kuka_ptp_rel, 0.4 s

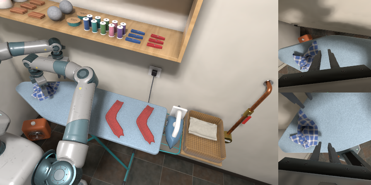R joints 109 -9 -95 82 -72 83 -57, 515 206 980, 2 4 -100, -56 -83 -4, 29. L joints 109 28 -105 79 -74 90 -116, 693 196 982, -1 4 -100, 27 -96 -4, 28. Torso joints 611. Base. Camera -82 -491 1844, 69 10 -72, 26 -96 11

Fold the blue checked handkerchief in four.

R: PTP_REL {A1 0.02, A2 0.06, A3 0.01, A4 0.10, A5 0.00, A6 -0.02, A7 0.04}
L: PTP_REL {A1 0.00, A2 -0.05, A3 0.03, A4 -0.04, A5 0.04, A6 0.00, A7 0.01}
SET_base({forward 0.3, left 53.9, turn_left 0.01})
